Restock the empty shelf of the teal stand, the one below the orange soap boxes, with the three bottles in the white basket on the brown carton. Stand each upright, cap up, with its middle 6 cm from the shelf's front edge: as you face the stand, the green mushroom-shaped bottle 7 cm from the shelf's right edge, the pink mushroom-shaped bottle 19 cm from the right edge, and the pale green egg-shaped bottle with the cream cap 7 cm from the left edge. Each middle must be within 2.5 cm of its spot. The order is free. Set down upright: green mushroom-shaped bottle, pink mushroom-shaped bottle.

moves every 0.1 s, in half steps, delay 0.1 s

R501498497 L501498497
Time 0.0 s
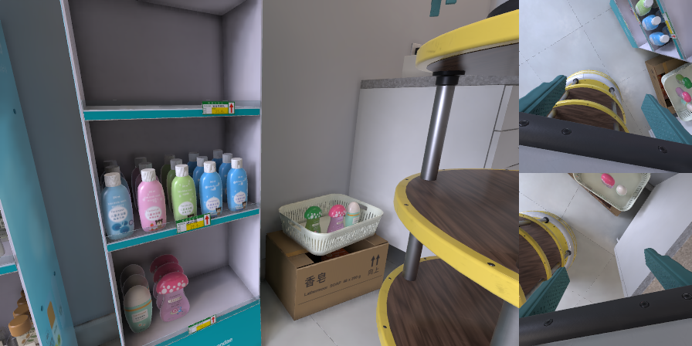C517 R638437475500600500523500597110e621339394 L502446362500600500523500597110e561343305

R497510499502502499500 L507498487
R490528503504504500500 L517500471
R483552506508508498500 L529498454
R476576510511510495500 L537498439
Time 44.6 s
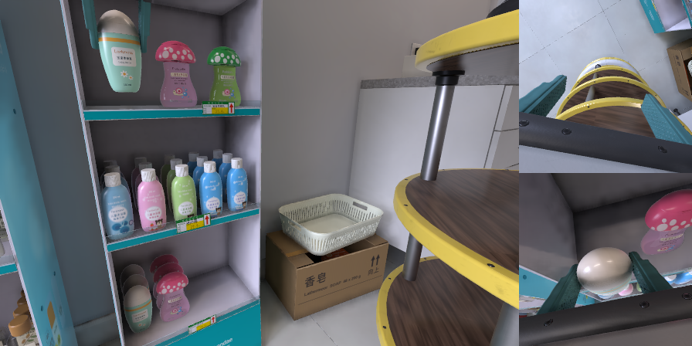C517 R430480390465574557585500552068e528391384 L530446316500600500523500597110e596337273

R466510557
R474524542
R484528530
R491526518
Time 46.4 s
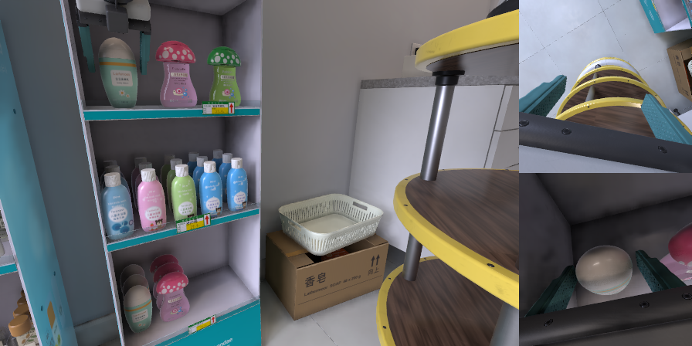C517 R425488398465574557585500552086e525399386 L530446316500600500523500597110e596337273

R541484435
R550484421
R554482415
R553484418e506480472
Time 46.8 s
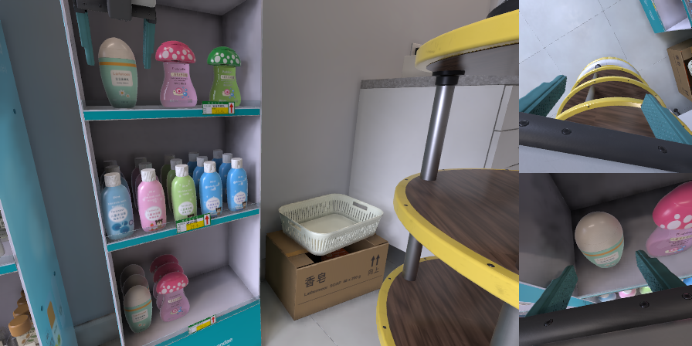C517 R436485380464574557585501553086e527391380 L530446316500600500523500597110e596337273

R551484423
R542488437
R529490454
R517494476
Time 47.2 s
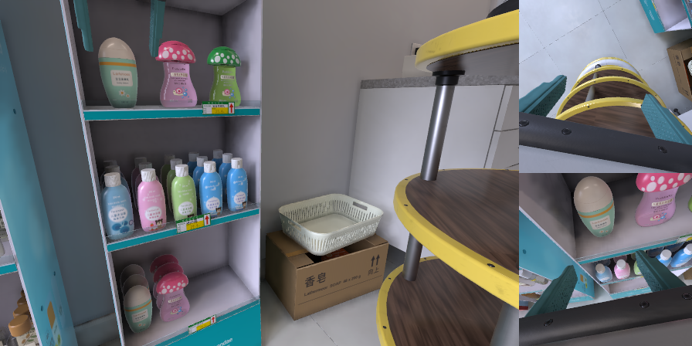C517 R445482366464574557585500552086e528387375 L530446316500600500523500597110e596337273

hold
hold
R503500501
hold
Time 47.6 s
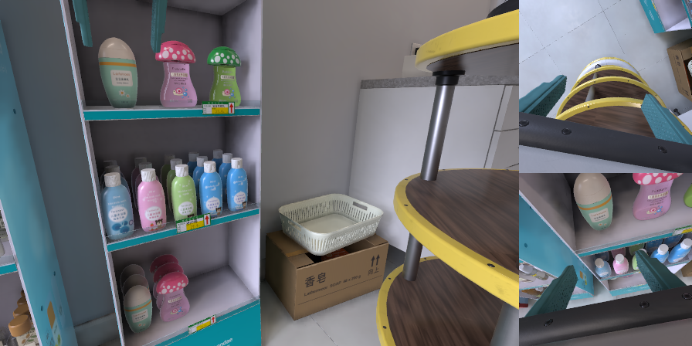C517 R445482365465574557585500552086e528387374 L530446316500600500523500597110e596337273

hold
hold
hold
hold
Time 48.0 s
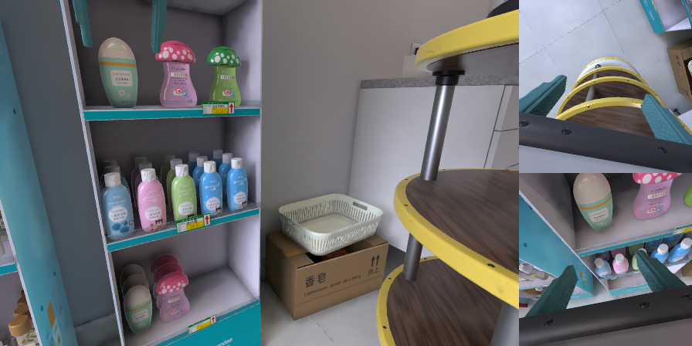C517 R445482365465574557585500552086e528387374 L530446316500600500523500597110e596337273

hold
hold
hold
hold
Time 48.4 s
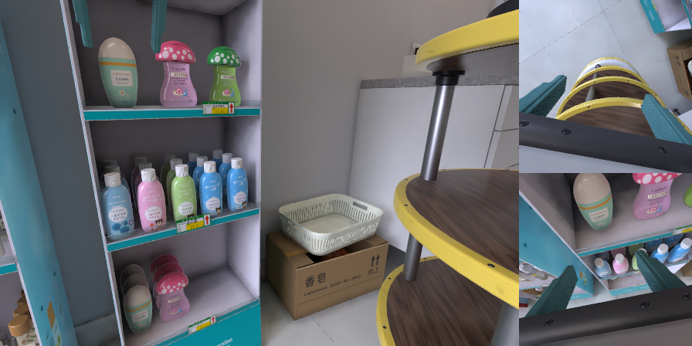C517 R445482365465574557585500552086e528387374 L530446316500600500523500597110e596337273

done
